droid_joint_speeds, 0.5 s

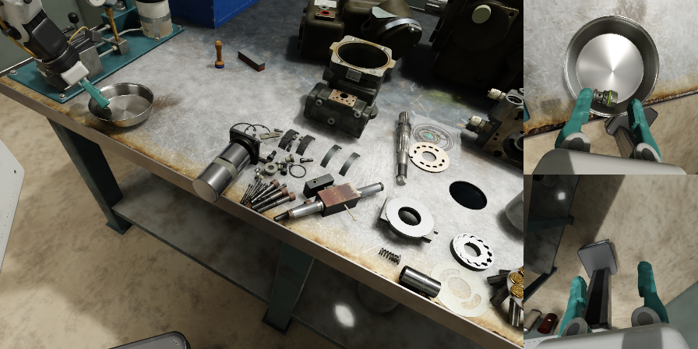R joints 17 12 3 119 -1 49 -14, 397 -263 328, 0 0 -100, 0 -100 0, 72. L joints 70 67 -20 97 75 41 -123, 146 574 69, 36 0 -93, 37 -92 14, 50. Torso joints 775. Camera 324 -104 530, 21 61 -76, 96 -27 5

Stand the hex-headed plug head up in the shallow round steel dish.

[0.00, 0.00, 0.00, 0.00, 0.00, 0.00, 0.00, 0.00, 0.04, 0.17, 0.06, -0.14, 0.05, -0.05, -0.03, 0.31, 0.000]
